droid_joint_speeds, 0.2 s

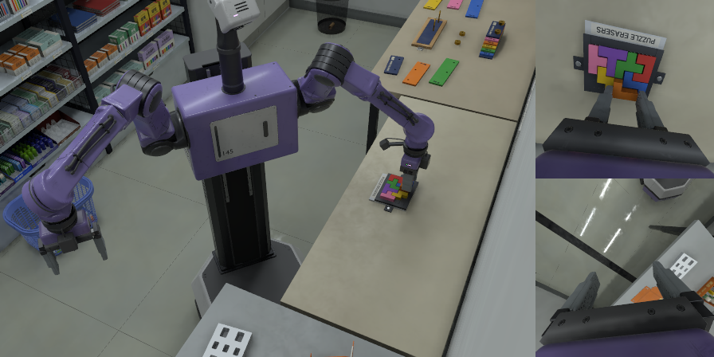R joints 152 1 -45 76 50 -101 -13, 471 -496 295, 0 0 -100, 0 100 0, 94. L joints 143 -12 -47 128 66 -52 -23, 333 444 50, 0 0 -100, -67 74 0, 42. Torso joints 702. Base. Camera 1346 -318 1233, -70 21 -69, 34 94 -6

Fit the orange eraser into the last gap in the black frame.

[0.00, 0.00, 0.00, 0.00, 0.00, 0.00, 0.00, 0.00, -0.04, 0.05, 0.05, -0.01, 0.03, 0.08, -0.05, 0.59, 0.000, 0.000, 0.000, 0.00]
